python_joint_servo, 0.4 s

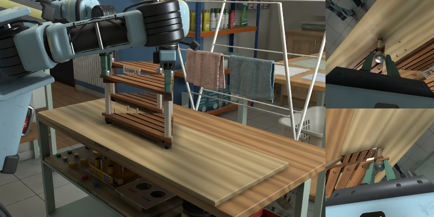R joints 123 39 -100 99 -80 86 93, 500 -189 222, 1 0 -100, -56 -83 -1, 26. L joints 123 37 -98 110 100 -86 27, 443 145 222, 0 -1 -100, 71 71 -1, 34. Torso joints 463. Base. Camera -150 -1176 510, 51 81 -29, 84 -54 0
right.servo_j([2.151, 0.677, -1.753, 1.733, -1.398, 1.505, 1.626])
right.gripper.move(0.026)
left.servo_j([2.147, 0.650, -1.712, 1.924, 1.753, -1.504, 0.472])
left.gripper.move(0.034)
torso.move(0.463)
base.move(0.000, 0.000, 0.000)

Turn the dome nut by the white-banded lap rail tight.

right.servo_j([2.149, 0.676, -1.754, 1.733, -1.397, 1.500, 1.622])
right.gripper.move(0.000)
left.servo_j([2.133, 0.647, -1.699, 1.920, 1.745, -1.516, 0.415])
left.gripper.move(0.000)
